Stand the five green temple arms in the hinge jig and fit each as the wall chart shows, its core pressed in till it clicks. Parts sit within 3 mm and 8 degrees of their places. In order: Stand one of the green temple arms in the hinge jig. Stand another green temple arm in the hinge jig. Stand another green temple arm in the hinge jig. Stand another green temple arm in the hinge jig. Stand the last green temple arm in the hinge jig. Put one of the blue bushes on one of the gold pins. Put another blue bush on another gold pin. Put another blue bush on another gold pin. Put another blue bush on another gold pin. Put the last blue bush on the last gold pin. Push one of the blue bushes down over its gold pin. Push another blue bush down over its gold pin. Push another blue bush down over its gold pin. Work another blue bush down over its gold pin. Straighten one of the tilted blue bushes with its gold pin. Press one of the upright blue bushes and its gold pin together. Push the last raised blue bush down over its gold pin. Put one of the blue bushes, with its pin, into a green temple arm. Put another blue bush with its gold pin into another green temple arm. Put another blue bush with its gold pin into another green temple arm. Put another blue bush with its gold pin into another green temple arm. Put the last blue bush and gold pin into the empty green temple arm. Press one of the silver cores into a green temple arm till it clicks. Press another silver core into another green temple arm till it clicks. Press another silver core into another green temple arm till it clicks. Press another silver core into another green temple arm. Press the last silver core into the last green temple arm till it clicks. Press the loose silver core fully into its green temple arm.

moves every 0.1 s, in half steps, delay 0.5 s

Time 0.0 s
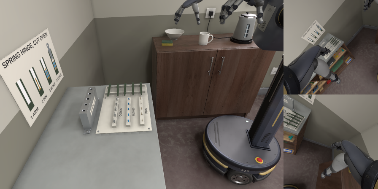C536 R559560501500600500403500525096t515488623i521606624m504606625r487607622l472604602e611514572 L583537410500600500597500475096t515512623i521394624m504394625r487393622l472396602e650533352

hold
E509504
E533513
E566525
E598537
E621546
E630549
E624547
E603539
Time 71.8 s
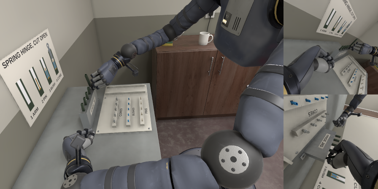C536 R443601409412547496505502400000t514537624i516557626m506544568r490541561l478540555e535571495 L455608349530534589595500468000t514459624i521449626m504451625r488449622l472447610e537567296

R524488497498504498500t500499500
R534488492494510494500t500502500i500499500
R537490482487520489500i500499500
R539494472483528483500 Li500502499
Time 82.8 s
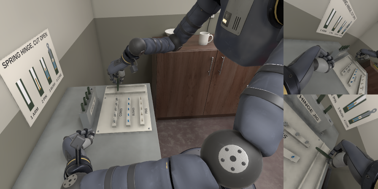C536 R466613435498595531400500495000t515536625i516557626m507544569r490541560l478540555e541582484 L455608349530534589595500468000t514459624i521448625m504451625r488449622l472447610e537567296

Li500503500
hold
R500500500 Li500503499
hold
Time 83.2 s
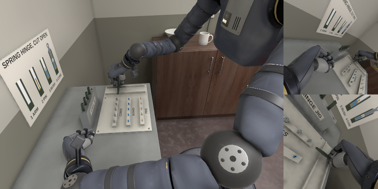C536 R467616435498595532400500495000t515536625i516557626m507544569r490541560l478540555e542583484 L455608349530534589595500468000t514459624i521448625m504451625r488449622l472447610e537567296

hold
R500504500
R500508500
R500510500
R500510500 Lt501497499
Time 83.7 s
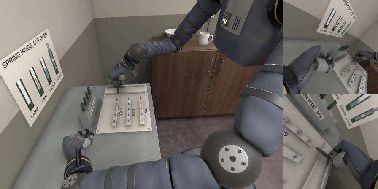C536 R467616435498595532400500495000t515536625i516557626m507544569r490541561l478540555e542583484 L455608349530534589595500468000t514459624i521450625m504451625r488449622l472447610e537567296

R500508500
R500506500t501505499i501495499 Li500499500
Rt500502500i500498500
Rt500499500i500501500
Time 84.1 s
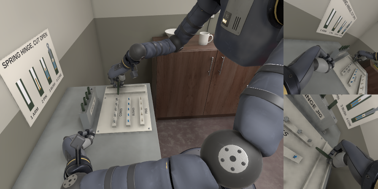C536 R466618435498595532400500495000t515536625i516557626m507544569r490541560l478540555e542583484 L455608349530534589595500468000t514460624i521451625m504451625r488449622l472447610e537567296

Rt500498500i500502500
Rt500497499i500503499
Rt500496499i499504499
Rt500496500i499505500m500500502r500500502l500500502
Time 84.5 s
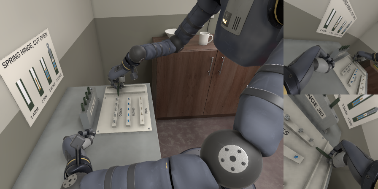C536 R466619435498595532400500495000t515536625i516557626m507544569r490541561l478540555e543583483 L455608349530534589595500468000t514460624i521451625m504451625r488449622l472447610e537567296

Ri499503500 Lt500497499
Rt501499500i500501500m500500502r500500502
Rm500500502r500500502l500500502 Li501498500
Rm500500502r500500502
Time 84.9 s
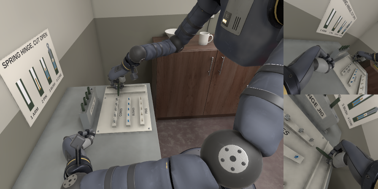C536 R466619435498595532400500495003t514534625i516560626m507544569r490541561l478540555e543583483 L455608349530534589595500468000t514460624i521451625m504451625r488449622l472447610e537567296

Rm499500502r500500502l501500501
Rr500500502
Rm500500502l501499501
hold
R502498500
R502494502496500500500
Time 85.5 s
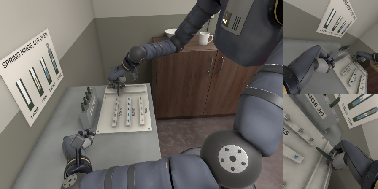C536 R466619435498595532400500495008t515530625i515563626m506544574r490541566l479540559e543583483 L455608349530534589595500468000t514460624i522451625m504451625r488449622l472447610e537567296

R500490502490500499500
R500486504480498497500
R500484508472498498500
R501486512466498498500e520488541
R499488514462498498500
R499492516458498496500
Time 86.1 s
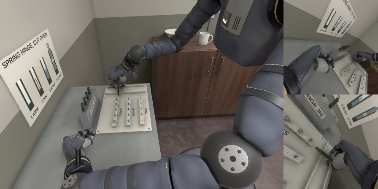C536 R466618435498596529400500495008t515530625i515563626m506544574r490541566l479539559e543583485 L455608349530534589595500468000t514460624i522451625m504451625r488449622l472447610e537567296

R499494516456498496500
R499496518456498496500
R499498518456496496500
R499498516458498496500
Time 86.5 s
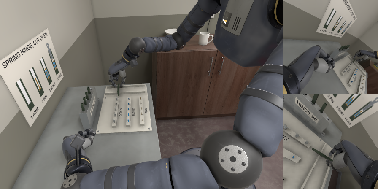C536 R466615437500600504400500493008t515530625i515563626m506544574r490541566l479539559e548581493 L455608349530534589595500468000t514460624i522451625m504451625r488449622l472447610e537567296

R501498514462498498500
R501500510472498498500
R500500506484500499500
R500500502492500500500
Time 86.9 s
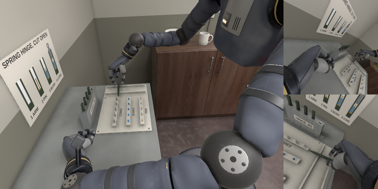C536 R466614439503596471400500490008t515530625i515563626m506544574r490541566l479539559e555577501 L455608349530534589595500468000t514460624i522451625m504451625r488449622l472447610e537567296

hold
hold
hold
hold
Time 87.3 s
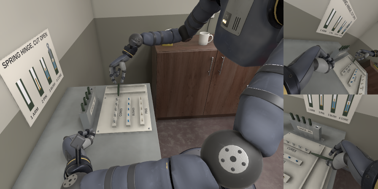C536 R466613441505587451401500490008t515530625i515563626m506544574r490541566l479539559e559576505 L455608349530534589595500468000t514460624i522451625m504451625r488449622l472447610e537567296

R500504500
R500508500
R500514500
R500518498
R500520498
R500518500
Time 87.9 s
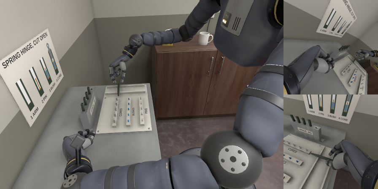C536 R466614441505587450401499489008t515530625i515563626m506544574r490541566l479539559e560576505 L455608349530534589595500468000t514460624i522451625m504451625r488449622l472447610e537567296

R500512502
R500506502 Lt501497499
R500504500
hold
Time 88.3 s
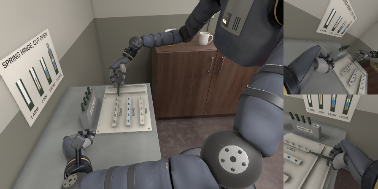C536 R466618441505587450401499489008t515530625i515563626m506544574r490541566l479539559e560577504 L455608349530534589595500468000t514460624i522451625m504451625r488449622l472447610e537567296

Li500499500
Rt500505500i501495500
Rt500506500i501494500
Rt500506500i501494500
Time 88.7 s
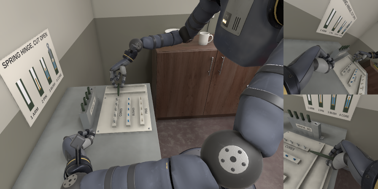C536 R466620441505587450401499489008t515530625i515563626m506544574r490541566l479539559e560577503 L455608349530534589595500468000t514460624i522451625m504451625r488449622l472447610e537567296

Rt500505500i500494500
Rt500503499i500497499
Rt500505498i500495498m500500498r500500498l500500498
Rm500500497r500500497
Rt500507498i501493498m500500497r500500497l500500497 Li500498500
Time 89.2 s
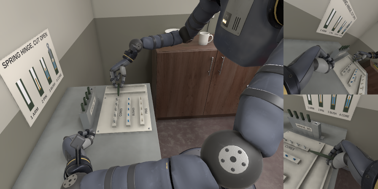C536 R466620441505587450401499489001t515535625i516558626m506544574r490541566l479539559e560577503 L455608349530534589595500468000t514460624i522451625m504451625r488449622l472447610e537567296

Rm500500497r500500497
hold
hold
R500492500m500500498r500501499l501501499
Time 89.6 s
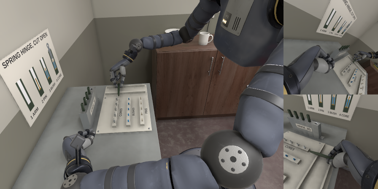C536 R466620441505587450401499489000t515536625i516557626m506544573r490541564l478539558e560577503 L455608349530534589595500468000t514460624i522451625m504451625r488449622l472447610e537567296

R500484500
R500474498502498504500
R498464494506494508500 Lt500498499
R493458486513486515500
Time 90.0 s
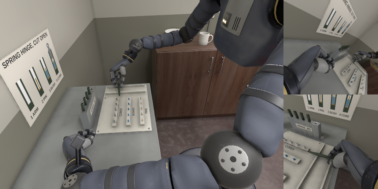C536 R466620441505587450401499489000t515536624i516557626m507544570r490540561l478539556e560577503 L455608349530534589595500468000t514460624i521451625m504451625r488449622l472447610e537567296

R491454478519478521500
R489456475524474527500
R486456473528472533500
R486456471530470534500
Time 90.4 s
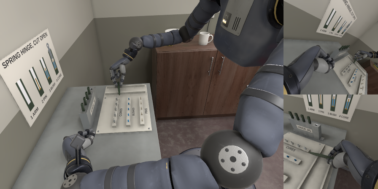C536 R466615440504587451401498488000t515536625i516557626m507544568r490541561l479540555e559576504 L455608349530534589595500468000t514460624i521451625m504451625r488449622l472447610e537567296

R488456471528468535500 Lt501497499
R488458471528468535500
R486458473528470535500
R486458473528470535500
